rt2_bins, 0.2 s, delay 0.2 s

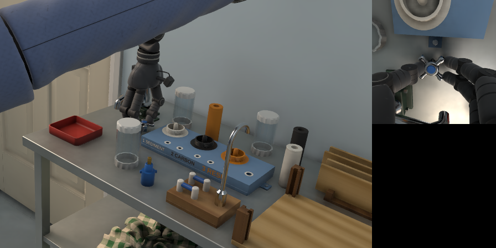R 807 -58 844, 0 0 -100, -100 3 0, 30, tips 0 -26 176, 15 26 177, -15 27 177. Camera -181 -831 1425, 77 49 -42, 58 -81 11

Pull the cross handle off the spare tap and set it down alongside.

0 128 128 128 128 128 128 195 128 125 128 128 131 128 128 131 128
